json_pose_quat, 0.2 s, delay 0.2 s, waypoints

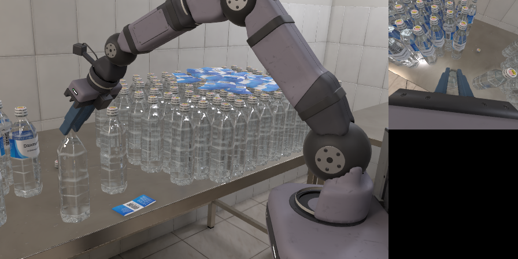R 634 -285 259, 57 -28 -77, -45 -89 0, 24. Camera 263 613 562, 6 -95 -31, -100 -7 4
{"arm": {"position": [0.634, -0.285, 0.259], "rotation": [0.076, 0.916, -0.217, 0.330], "gripper": 0.024}}

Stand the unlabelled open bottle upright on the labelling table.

{"arm": {"position": [0.633, -0.285, 0.259], "rotation": [0.077, 0.916, -0.217, 0.329], "gripper": 0.070}}
